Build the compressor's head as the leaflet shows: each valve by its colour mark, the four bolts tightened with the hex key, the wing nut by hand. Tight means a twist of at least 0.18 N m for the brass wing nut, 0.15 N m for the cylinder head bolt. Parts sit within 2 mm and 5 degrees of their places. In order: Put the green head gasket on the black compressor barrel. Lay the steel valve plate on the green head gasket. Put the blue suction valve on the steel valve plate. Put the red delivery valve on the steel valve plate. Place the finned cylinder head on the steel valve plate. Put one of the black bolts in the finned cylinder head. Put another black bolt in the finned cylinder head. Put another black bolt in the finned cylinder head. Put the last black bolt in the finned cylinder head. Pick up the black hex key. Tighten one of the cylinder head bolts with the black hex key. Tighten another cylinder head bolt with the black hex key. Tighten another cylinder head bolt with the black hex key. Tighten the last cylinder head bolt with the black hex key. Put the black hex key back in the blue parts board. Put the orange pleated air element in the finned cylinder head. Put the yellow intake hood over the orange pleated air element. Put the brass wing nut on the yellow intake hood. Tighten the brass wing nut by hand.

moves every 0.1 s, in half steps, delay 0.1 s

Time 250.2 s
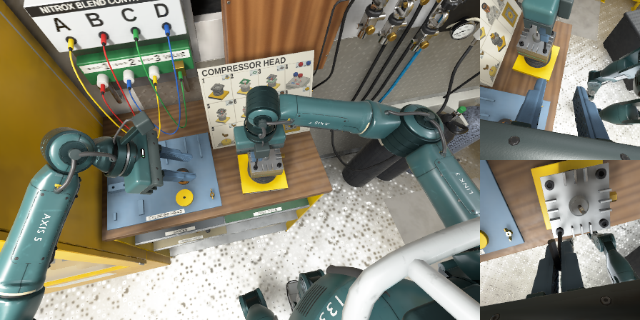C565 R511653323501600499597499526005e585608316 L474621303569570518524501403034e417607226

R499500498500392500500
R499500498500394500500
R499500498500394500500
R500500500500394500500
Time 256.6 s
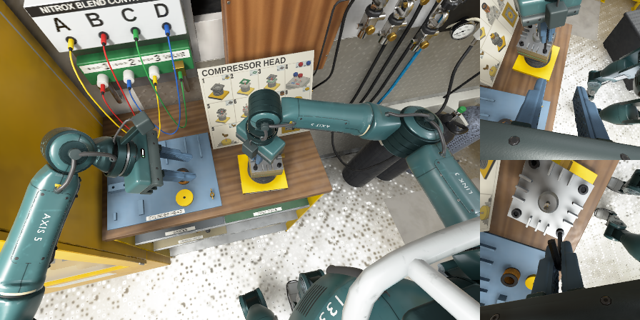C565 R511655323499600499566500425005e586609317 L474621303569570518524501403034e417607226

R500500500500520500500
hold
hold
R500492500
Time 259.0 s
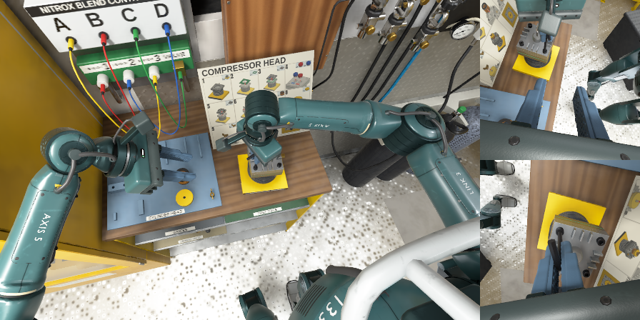C565 R511654322501600502434499575005e585606316 L474621303569570518524501403034e417608226

R500500500500394500500
R502500499500394500500
R503500501499394498500
R501500502499394498500
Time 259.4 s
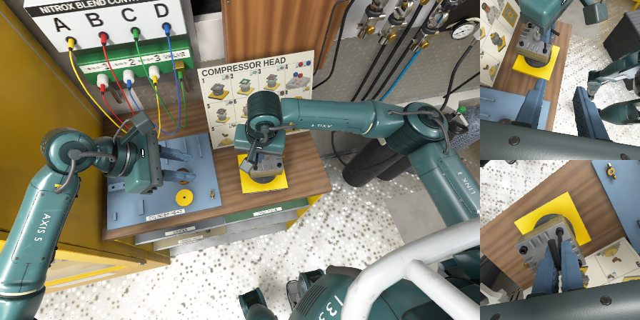C565 R511654322499600502400499504005e586606317 L474621303569570518524501403034e417608226

R500500500500394500500
R500500500500394500500
R501500502500402500500
R501500502500438500500
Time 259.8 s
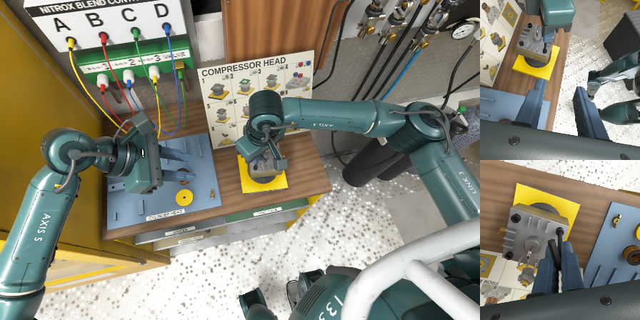C565 R511654322499600501428500430005e587606317 L474621303569570518524501403034e417608226

R500500500500478500500
hold
hold
hold
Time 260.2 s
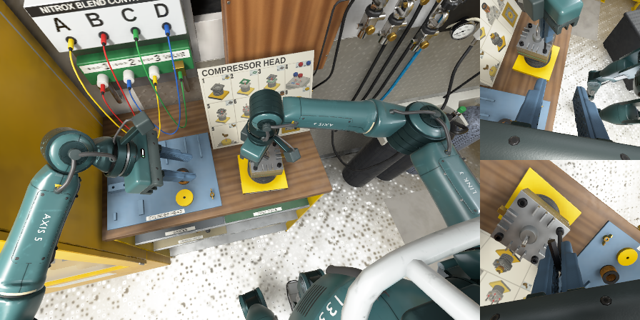C565 R511654322499600501450500413005e587606317 L474621303569570518524501403034e417608226

hold
R501504497
R501508497
R500508500
R500500500
hold
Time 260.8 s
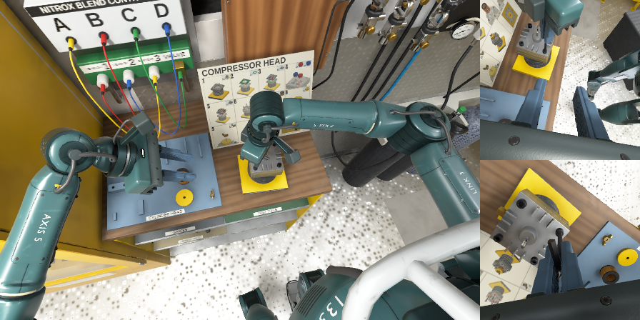C565 R512654322498600501450500413005e587606317 L474621303569570518524501403034e417608226

hold
hold
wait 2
R499502503
R498504505
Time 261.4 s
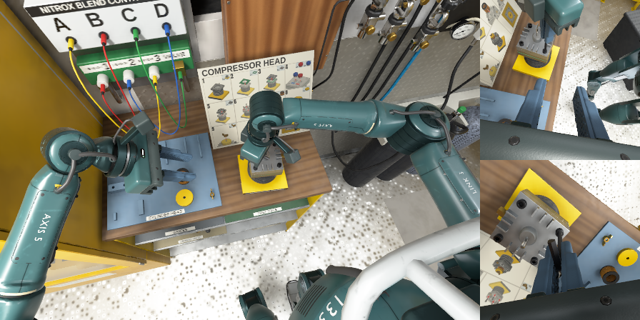C565 R512654322499600501450500413005e587606317 L474621303569570518524501403034e417608226

R497504503
R496500500
R497500497
R500500494
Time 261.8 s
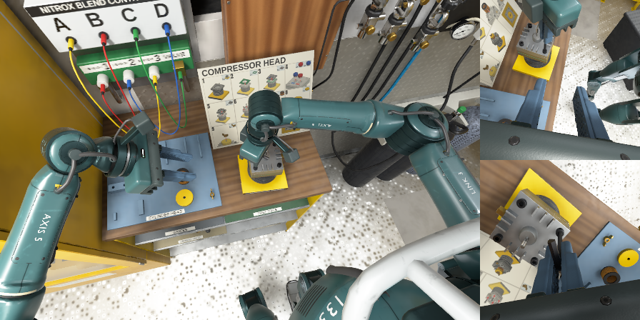C565 R511655322499600500450500413005e586606317 L474621303569570518524501403034e417608226

R502500495
R503500497
R504500499
R504500500
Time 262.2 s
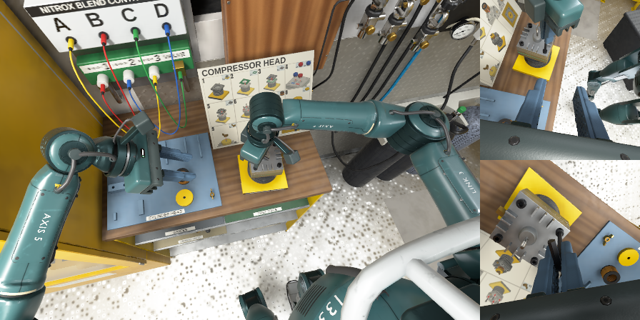C565 R511655322498600501450500414005e587607317 L474621303569570518524501403034e417608226

R503500503
R501502504
R499502503
hold
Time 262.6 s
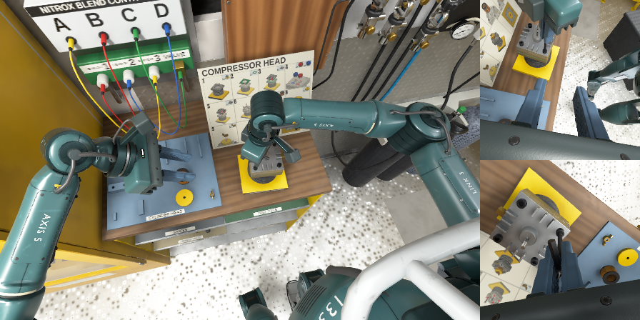C565 R512655322498600500450499413005e587607317 L474621303569570518524501403034e417608226

R498500501
R499500498
hold
hold
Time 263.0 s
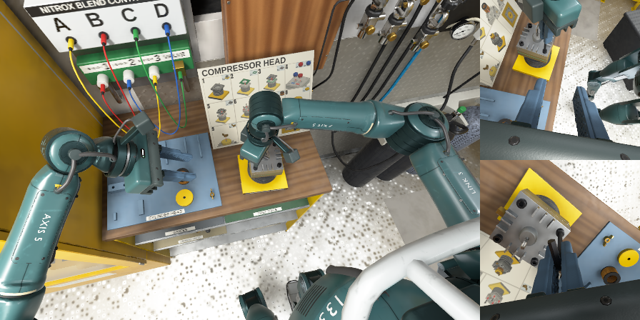C565 R511655322499600500450500413005e587607317 L474621303569570518524501403034e417608226

hold
R500500500500538500500
R499500498500576500500
R499502498500590500500
